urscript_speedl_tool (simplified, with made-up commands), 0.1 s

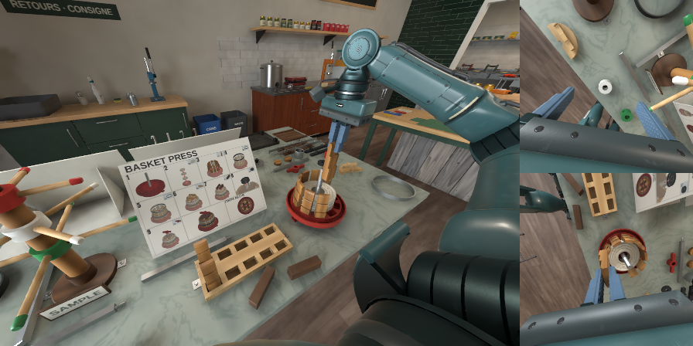R 199 201 419, 0 100 0, -51 0 86, 11. L -501 276 -24, 1 100 0, 29 0 96, 110. Base. Camera 529, 0 57 82, 100 0 0

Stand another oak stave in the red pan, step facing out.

right: speedl(in_tool([-0.133, -0.026, 0.010, 0.00, 0.00, 0.00]), a=5)
right: rq_move(255)
left: speedl(in_tool([0.000, 0.000, 0.000, 0.00, 0.00, 0.00]), a=5)
left: rq_move(0)
set_base([0.000, 0.000, 0.00])
